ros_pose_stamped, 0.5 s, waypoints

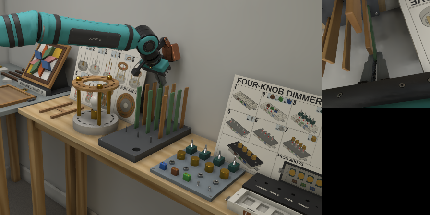R 831 -411 189, 58 -7 -81, 18 98 4, 5. Camera -409 -1043 619, 83 42 -36, 47 -88 7
pose: {position: {x: 0.8307, y: -0.4106, z: 0.1891}, orientation: {x: 0.092, y: 0.947, z: -0.010, w: 0.307}}
gripper: {position: 0.0051}

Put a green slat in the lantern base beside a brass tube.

pose: {position: {x: 0.8315, y: -0.4107, z: 0.2412}, orientation: {x: 0.092, y: 0.947, z: -0.010, w: 0.307}}
gripper: {position: 0.0000}
